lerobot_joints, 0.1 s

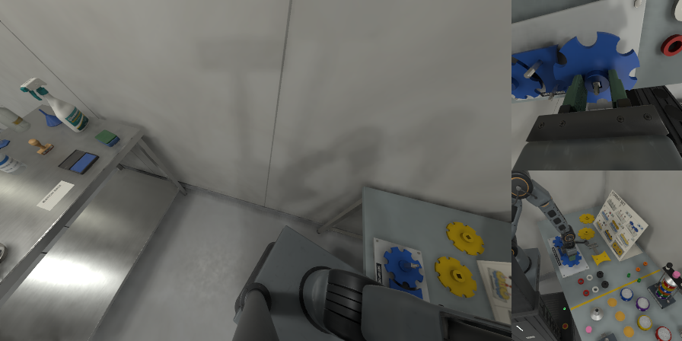R joints 77 22 138 0 20 -4, 127 -293 936, 0 0 -100, -96 -28 0, 37. Torso joints 588. Base. Camera -3 204 1600, 43 28 -86, 55 -84 0
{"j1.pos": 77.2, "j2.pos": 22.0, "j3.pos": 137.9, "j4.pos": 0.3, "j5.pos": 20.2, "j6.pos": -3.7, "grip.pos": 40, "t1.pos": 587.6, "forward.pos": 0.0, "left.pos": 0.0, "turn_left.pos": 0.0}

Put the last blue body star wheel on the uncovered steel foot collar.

{"j1.pos": 77.2, "j2.pos": 27.3, "j3.pos": 137.2, "j4.pos": 0.3, "j5.pos": 15.5, "j6.pos": -3.6, "grip.pos": 29, "t1.pos": 587.7, "forward.pos": 0.0, "left.pos": 0.0, "turn_left.pos": 0.0}
